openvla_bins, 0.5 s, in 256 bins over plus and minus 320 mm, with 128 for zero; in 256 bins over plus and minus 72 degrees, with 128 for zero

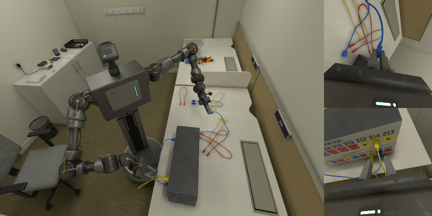R -56 406 934, 77 54 35, -19 71 -68, 34. L 372 34 1200, 37 93 -2, 16 -9 -98, 11. Base. Camera 1127, -9 -70 -71

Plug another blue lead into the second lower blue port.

128 128 128 128 128 128 78 132 101 83 98 104 142 0 128 128 128
